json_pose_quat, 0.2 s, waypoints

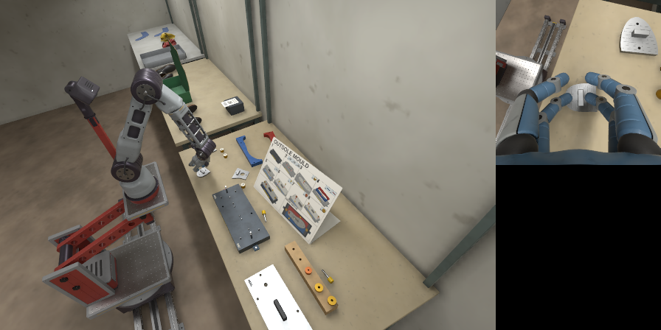R 610 39 62, -19 54 -82, 95 32 -2, 23, tips 18 -21 146, 18 18 146, -18 18 146, -18 -18 146. Base. Camera 529 -1063 1035, 23 68 -69, 90 -42 -11
{"arm": {"position": [0.610, 0.039, 0.062], "rotation": [0.250, -0.559, -0.772, -0.171], "gripper": 0.023, "thumb": [0.018, -0.021, 0.146], "index": [0.018, 0.018, 0.146], "middle": [-0.018, 0.018, 0.146], "ring": [-0.018, -0.018, 0.146]}, "base": [0.000, 0.000, 0.000]}

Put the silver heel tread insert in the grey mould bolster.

{"arm": {"position": [0.611, 0.040, 0.061], "gripper": 0.024, "thumb": [0.018, -0.020, 0.146], "index": [0.018, 0.020, 0.146], "middle": [-0.018, 0.020, 0.146], "ring": [-0.018, -0.020, 0.146]}}
